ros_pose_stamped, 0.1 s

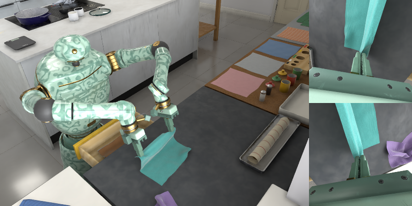R 667 -69 884, 32 0 -95, 95 1 32, 2. L 666 132 884, 31 0 -95, -95 -1 -31, 3. Base. Camera 1297 -563 1734, -58 55 -60, 72 69 -6
right_pose: {position: {x: 0.6670, y: -0.0693, z: 0.8840}, orientation: {x: 0.694, y: 0.702, z: 0.113, w: 0.114}}
right_gripper: {position: 0.0022}
left_pose: {position: {x: 0.6657, y: 0.1319, z: 0.8837}, orientation: {x: -0.703, y: 0.694, z: -0.114, w: 0.110}}
left_gripper: {position: 0.0026}
base: {forward: 0.0000, left: 0.0000, turn_left: 0.000}

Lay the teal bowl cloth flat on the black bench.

right_pose: {position: {x: 0.6375, y: -0.0708, z: 0.8590}, orientation: {x: 0.697, y: 0.707, z: 0.079, w: 0.085}}
right_gripper: {position: 0.0052}
left_pose: {position: {x: 0.6370, y: 0.1331, z: 0.8598}, orientation: {x: -0.708, y: 0.696, z: -0.086, w: 0.083}}
left_gripper: {position: 0.0057}
